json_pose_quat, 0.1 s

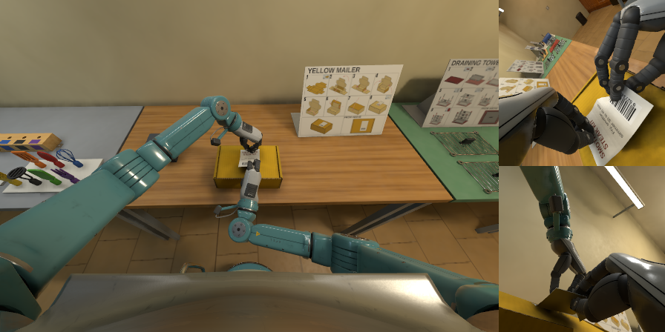R 472 -5 110, 93 -3 -37, 34 -33 88, 0, tips 15 41 123, 21 50 125, 4 52 124. L 555 -6 100, 14 0 -99, 0 100 0, 0, tips 15 -41 124, 22 -51 125, 5 -49 125. Base. Head 0 55. Camera 127 0 592, 58 0 -82, 0 -100 0
{"right": {"position": [0.472, -0.005, 0.110], "rotation": [0.336, 0.680, 0.473, 0.448], "gripper": 0.000, "thumb": [0.015, 0.041, 0.123], "index": [0.021, 0.050, 0.125], "middle": [0.004, 0.052, 0.124]}, "left": {"position": [0.555, -0.006, 0.100], "rotation": [0.071, 0.002, 0.997, 0.001], "gripper": 0.000, "thumb": [0.015, -0.041, 0.124], "index": [0.022, -0.051, 0.125], "middle": [0.005, -0.049, 0.125]}, "base": [0.000, 0.000, 0.000], "head": [-0.001, 0.956]}

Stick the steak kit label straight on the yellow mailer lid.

{"right": {"thumb": [0.018, 0.047, 0.121], "index": [0.021, 0.046, 0.123], "middle": [0.004, 0.050, 0.123]}, "left": {"position": [0.555, -0.006, 0.090], "rotation": [0.072, 0.002, 0.997, 0.001], "thumb": [0.015, -0.045, 0.123], "index": [0.022, -0.048, 0.124]}}
